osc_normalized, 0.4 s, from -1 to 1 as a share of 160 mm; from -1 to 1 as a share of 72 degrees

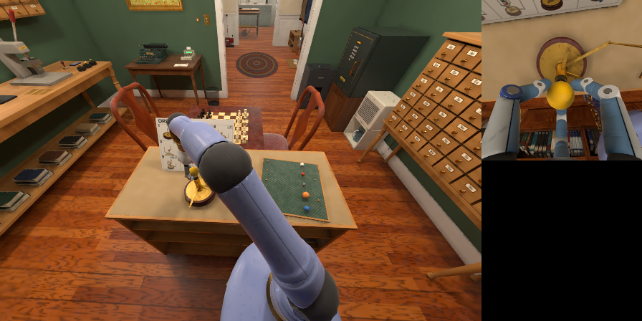R 456 388 178, -1 1 -100, -58 -82 0, 38, tips 0 -27 146, 22 12 145, -25 14 146. Base. Camera 19 156 740, 68 4 -74, 6 -100 0

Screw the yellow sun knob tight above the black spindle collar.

[0.000, 0.004, 0.000, 0.002, 0.000, -0.005, 0.31, 0.000, -0.040, 0.003, 0.032, 0.016, 0.006, -0.030, 0.020, 0.002, 0.000, 0.000, 0.000]
